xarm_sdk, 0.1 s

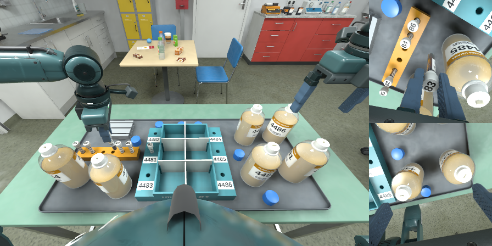R 382 -329 314, 0 0 -100, -1 -100 0, 110. L 390 231 202, -4 14 -99, -96 -27 0, 20. Base. Head 0 45. Camera 111 0 531, 71 0 -71, 0 -100 0
right.set_servo_cartesian([382.1, -328.7, 314.4, 179.8, 0.1, -0.3])
right.set_gripper_position(850)
left.set_servo_cartesian([390.3, 231.0, 202.0, -179.9, 8.3, -74.5])
left.set_gripper_position(151)
base.move(0.0, 0.0, 0.0)
head.move(-0.1, 45.0)

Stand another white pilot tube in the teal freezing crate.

right.set_servo_cartesian([382.3, -328.7, 314.9, 179.9, 0.1, -0.3])
left.set_servo_cartesian([362.3, 176.1, 196.0, -180.2, 8.1, -74.5])
left.set_gripper_position(115)
base.move(-0.3, -0.1, 0.0)
